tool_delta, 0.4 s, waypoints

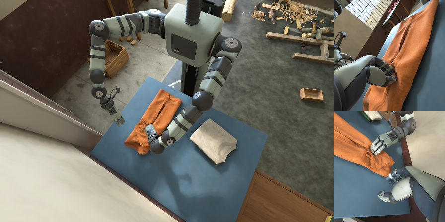R -299 832 295, -1 100 0, 52 0 -85, 35, tips 13 15 104, 18 63 106, 3 63 105, -11 63 102. L -126 899 235, -8 99 15, 47 17 -86, 5, tips 12 -31 104, 18 -48 105, 3 -48 105, -11 -48 102. Base. Camera 1748, -4 93 37, 100 5 0

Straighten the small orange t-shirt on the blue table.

R499499500500500501501t500499500i500500500r500499500 L500496501500500500509t500505500i500496500m500497500r500496500 B499500500
